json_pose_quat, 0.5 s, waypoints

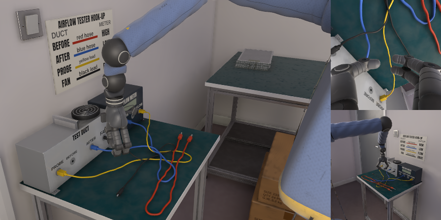R 757 95 89, -1 5 -100, -94 34 2, 26, tips 0 -25 159, 15 23 160, -15 23 160. Camera 16 696 685, 59 -69 -42, -76 -65 1
{"arm": {"position": [0.757, 0.095, 0.089], "rotation": [0.009, -0.576, 0.817, 0.022], "gripper": 0.026, "thumb": [0.000, -0.025, 0.159], "index": [0.015, 0.023, 0.160], "middle": [-0.015, 0.023, 0.160]}}

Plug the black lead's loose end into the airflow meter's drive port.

{"arm": {"position": [0.675, 0.159, 0.086], "rotation": [-0.001, -0.808, 0.588, 0.029], "thumb": [0.000, -0.025, 0.158], "middle": [-0.015, 0.024, 0.160]}}
